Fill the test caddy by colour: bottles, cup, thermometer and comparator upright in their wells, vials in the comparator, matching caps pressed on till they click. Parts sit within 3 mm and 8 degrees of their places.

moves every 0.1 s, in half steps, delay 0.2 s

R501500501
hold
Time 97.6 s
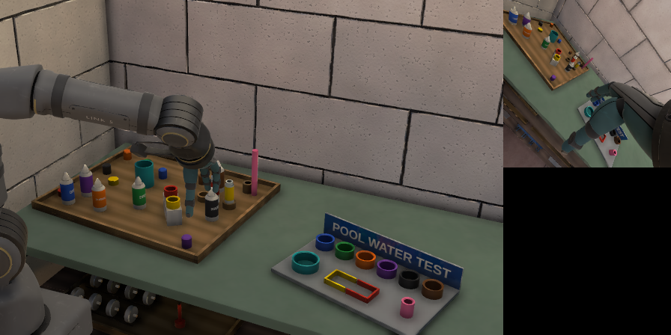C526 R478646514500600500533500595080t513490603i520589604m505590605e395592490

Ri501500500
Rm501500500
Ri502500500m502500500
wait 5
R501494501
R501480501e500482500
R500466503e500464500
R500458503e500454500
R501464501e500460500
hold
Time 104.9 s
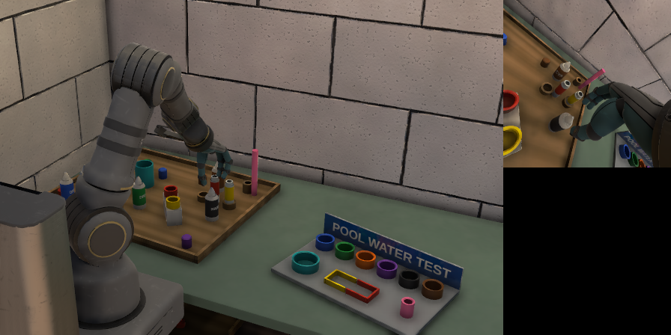C526 R478682604500600500567500574043t512511604i520567605m505568605e456591518

R500556503e523520526
R500554500t500503500i500498500m500497500e520520526
R500546500t501504500i500499500m500499500e514516521
R500534500t501508499i500497500m500497499e510512516
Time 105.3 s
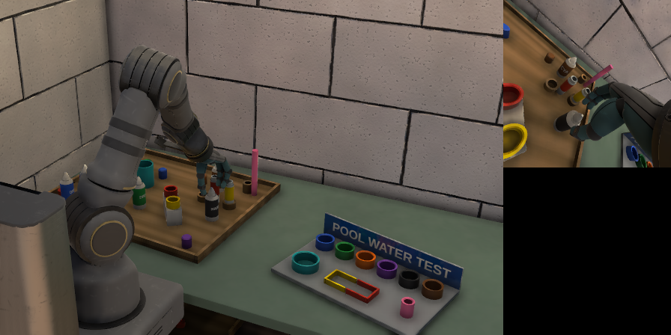C526 R478689604500600500566500575043t512511604i520567605m505567605e459595522

R500520500t500501500i500499500m500499500
Rt500504500i500497500m500497500
Rt500498500i500499500m500499500
Rt500501500i500498500m500498500
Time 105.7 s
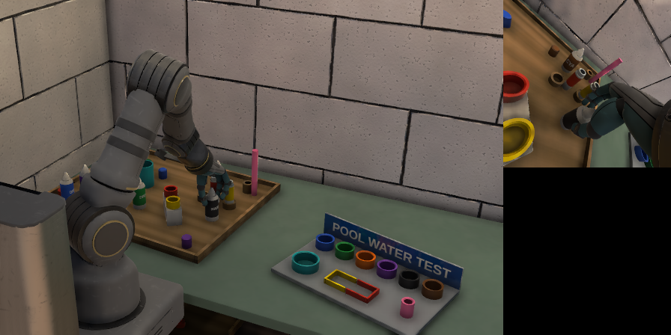C526 R478695604500600500566500575036t513516604i520565605m505565605e461596524

Rt500503500i500496500m500496500
hold
Ri500496500m500496500
Rt500504500i500496500m500496500
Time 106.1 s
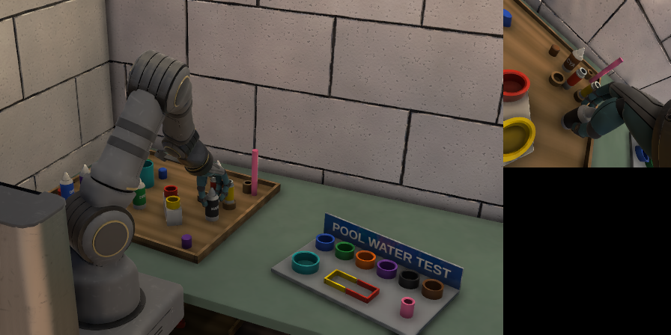C526 R478695604500600500566500575030t513518604i520561605m505561605e461596524

Rt500499500i500496500m500496500
Rt499500500i501500500m501500500
Rt500505499i500499499m500499499
Rt501510498i500498499m500498499
Rt501511498i499496499m500496499
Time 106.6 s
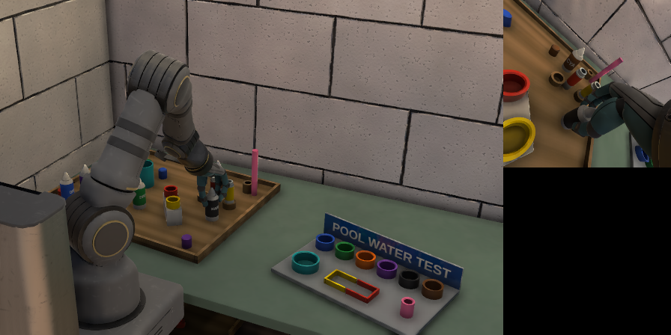C526 R478695604500600500566500575028t513518604i520559605m506559605e461596524

R503498500i499495499m500496499
R503486500i499494499m500495498
R503472500
R500462500t501509498
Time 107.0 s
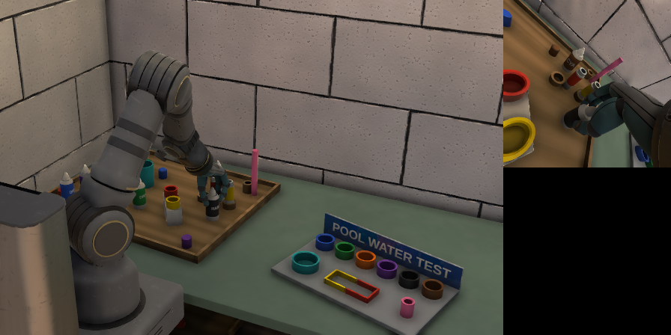C526 R478695604500600500566500575025t513521604i520558605m506559605e460596524

R500460500m500495499
R500472500
hold
hold
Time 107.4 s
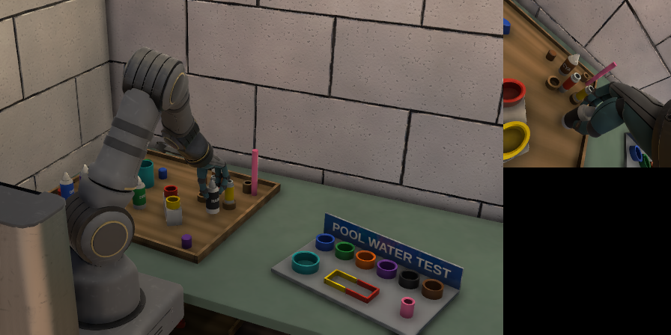C526 R478689604500600500566500575025t513520604i520558605m506558605e458594521

hold
hold
R518490491502504501500
R536480478502508501500
R564466462500516500500
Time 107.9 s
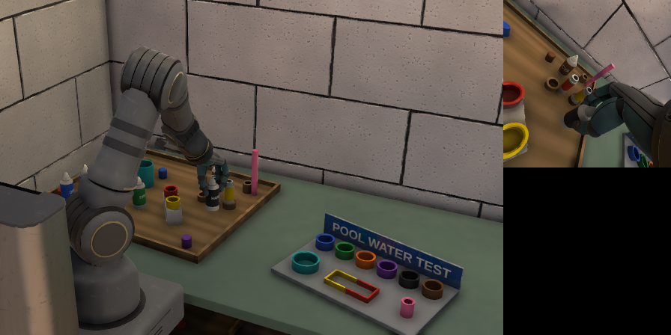C526 R478688604500600500567500575025t513520604i520558605m506558605e458594520

R585462448500520500500
R603466436500526500500
R612474431500528500500
R616484429500530500500
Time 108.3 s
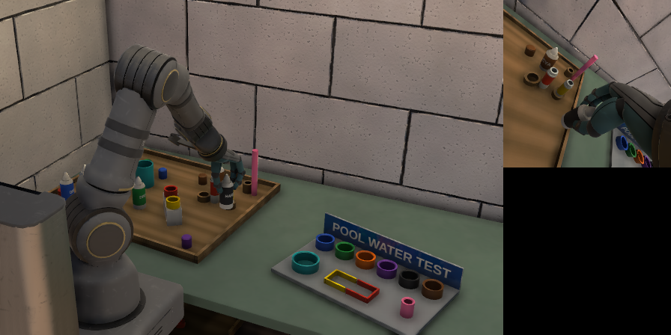C526 R491682597500600500574500567025t513520604i520558605m506558605e457591514

R619488429498530499500e519500477
R617492428498530499500e525504479
R617494428498528499500
R617494428500528500500
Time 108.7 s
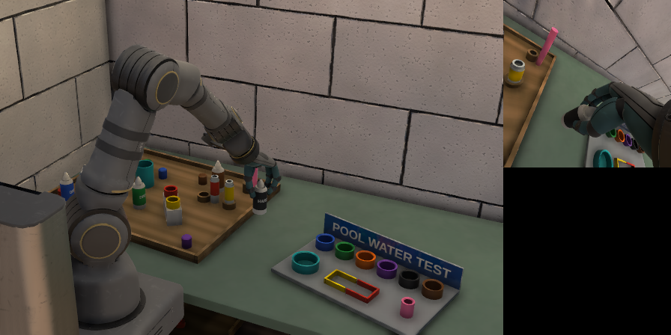C526 R510680585500600500585500553025t513520604i520558605m506558605e459591510

R617494428500528500500
R617492428500530500500
R617492428500530500500
R617492428500530500500e547522484
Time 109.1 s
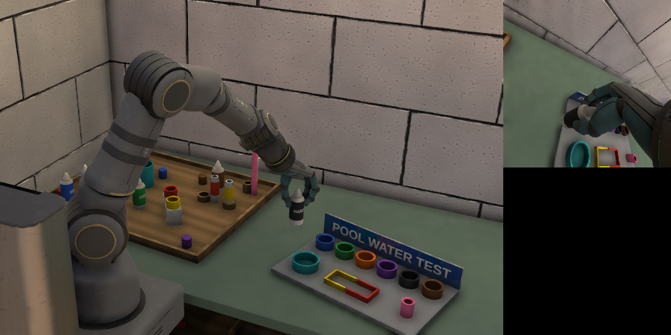C526 R530679572499600500592501539025t513520604i520558605m506558605e464592507

R619494426498530499500e549528483
R617492428500530497500e551532485
R617494428500530497500
R616498429500528500500
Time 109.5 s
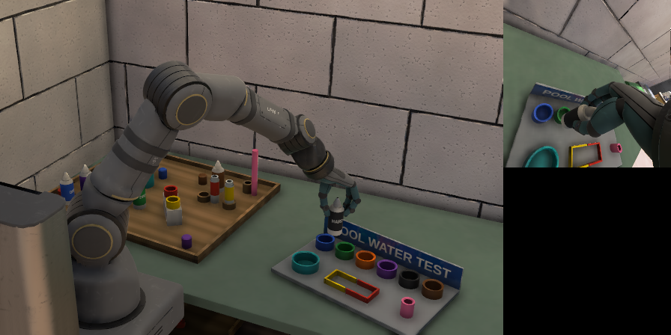C526 R550678560499600500598501522025t513520604i520558605m506558605e472597505

R616506429500528500500
R611524433500526500500
R600540439500524497500
R579544450500520497500
